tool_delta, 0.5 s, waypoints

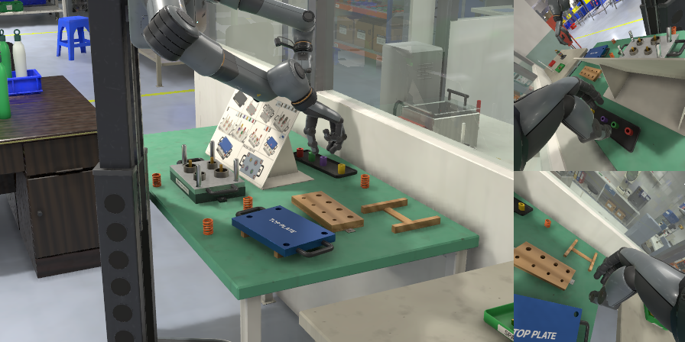R 165 576 1822, 1 100 0, 94 -1 33, 24, tips 17 26 124, 25 67 124, 6 67 124, -13 40 66. L 136 595 2516, -1 100 -1, 2 1 100, 44, tips 17 -17 123, 26 -77 124, 6 -78 125, -13 -40 67. Base. Camera 828, 0 33 94, 100 1 0

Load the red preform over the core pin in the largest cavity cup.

R500500500t500500500i500500500m500500500r500500500 L497500668499499500499t499500500i500500500m500500500r500500500 B500500500
